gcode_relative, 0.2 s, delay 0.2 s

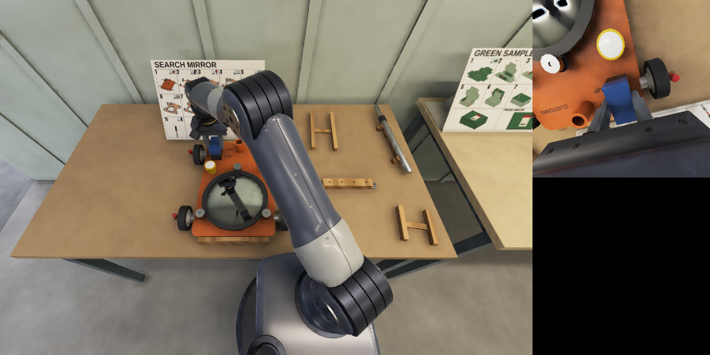R 554 339 95, 0 0 -100, -1 100 0, 37. Base. Head 0 57. Camera 11 154 715, 54 0 -84, 0 -100 0

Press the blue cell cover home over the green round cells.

G91 G1 X0.0 Y0.0 Z0.0 A0.0 B0.0 C0.0 S50.0
